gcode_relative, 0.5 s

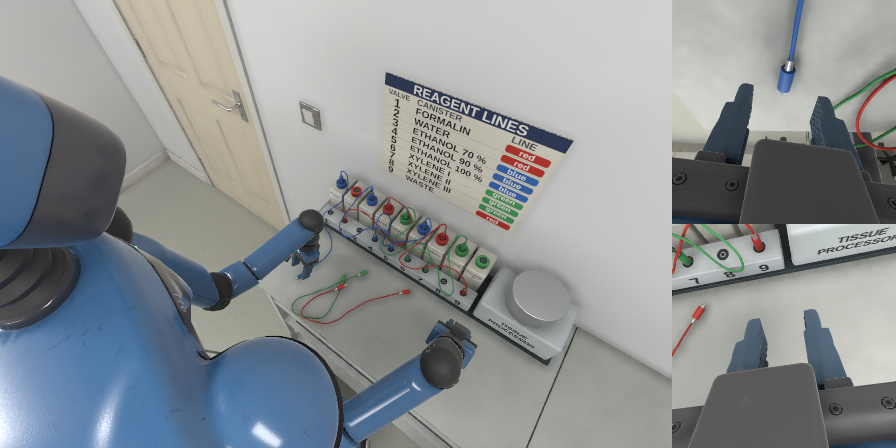R 467 -330 205, 67 0 -74, 0 -100 0, 34. L 407 169 52, -30 10 -95, -27 -96 -1, 51. Base. Camera 106 -301 1065, 41 39 -82, 62 -78 -6

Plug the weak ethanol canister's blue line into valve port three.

T2 G91 G1 X-0.9 Y-0.7 Z-33.1 A0.8 B4.5 C-0.3 S34.3
